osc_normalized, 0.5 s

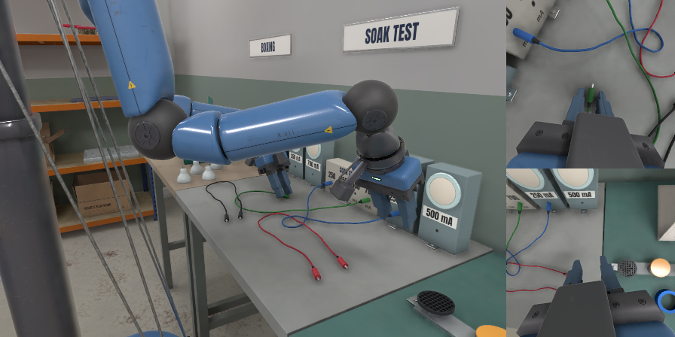R 483 -426 135, 48 9 -87, 19 -98 0, 35. L 532 22 17, 11 -49 -86, -97 -22 0, 25. Base. Camera 11 -802 392, 43 85 -29, 89 -46 -2

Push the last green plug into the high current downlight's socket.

[0.000, 0.000, 0.000, 0.000, 0.000, 0.000, 0.25, 0.000, -0.001, -0.002, 0.000, 0.000, 0.000, 0.96, 0.000, 0.000, 0.000]
